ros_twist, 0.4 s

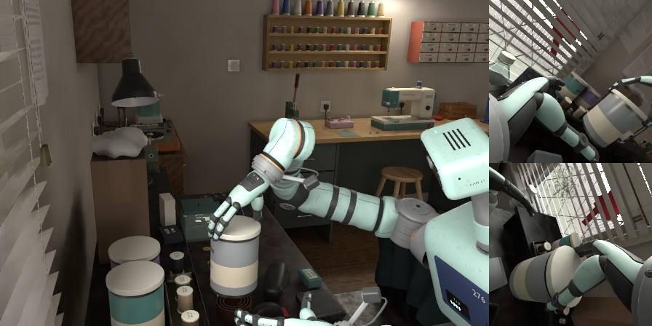R 611 -121 172, 17 -18 -97, 89 44 8, 81, tips 12 -14 101, 18 91 103, 4 90 106. L 580 18 100, 22 -98 0, -98 -22 -1, 81, tips 12 28 93, 18 -105 93, 3 -106 95. Camera 789 618 539, -24 -92 -29, -97 25 2

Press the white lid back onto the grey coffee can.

right_twist: {linear: {x: 0.072, y: -0.219, z: 0.039}, angular: {x: -0.01, y: 0.05, z: -0.30}}
right_gripper: {position: 0.077}
right_thumb: {thumb_x: 0.000, thumb_y: 0.000, thumb_z: 0.000}
right_index: {index_x: 0.000, index_y: 0.000, index_z: 0.000}
right_middle: {middle_x: 0.000, middle_y: 0.000, middle_z: 0.000}
left_twist: {linear: {x: -0.010, y: 0.036, z: 0.000}, angular: {x: 0.00, y: 0.00, z: 0.00}}
left_gripper: {position: 0.081}
left_thumb: {thumb_x: 0.000, thumb_y: 0.000, thumb_z: 0.000}
left_index: {index_x: 0.000, index_y: 0.000, index_z: 0.000}
left_middle: {middle_x: 0.000, middle_y: 0.000, middle_z: 0.000}
